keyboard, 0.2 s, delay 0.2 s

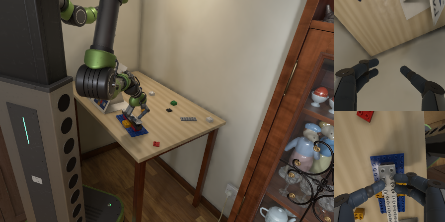R -90 627 1022, 0 100 -1, -85 -1 -53, 15, tips 0 -16 129, 12 16 130, -12 16 130. L -373 357 1662, 10 93 36, -99 13 -8, 44, tips 0 31 145, 12 -30 147, -12 -30 147. Base. Camera 698, 5 48 88, 99 -11 0

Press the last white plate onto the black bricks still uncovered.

R> a1 f9 w1 x15
